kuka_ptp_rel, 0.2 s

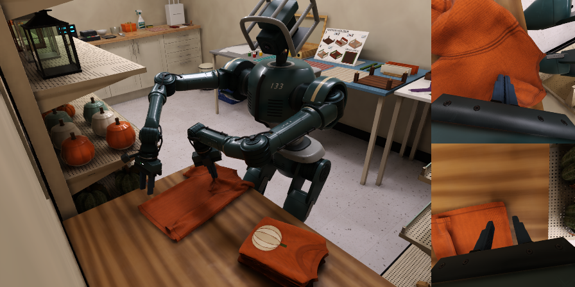R joints 95 29 -112 80 -94 61 49, 586 -155 874, 26 2 -97, 9 -100 0, 39. L joints 75 -7 -97 84 88 -92 -39, 311 -93 831, -20 16 -97, -74 63 26, 1. Torso joints 376. Base. Camera 935 718 1551, -54 -69 -49, -76 64 -6

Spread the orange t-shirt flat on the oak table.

L: PTP_REL {A1 0.03, A2 -0.01, A3 0.04, A4 0.03, A5 0.05, A6 -0.05, A7 0.01}
L: GRIP(19.0)
